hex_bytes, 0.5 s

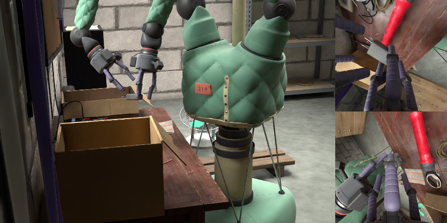R -168 392 1630, 66 71 -24, -75 63 -17, 60. L -104 429 1616, -19 94 -28, 52 34 79, 42. Camera 639, -1 29 96, 100 2 0

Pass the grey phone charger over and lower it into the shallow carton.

80C80E97580080080069F800800800800800800B47
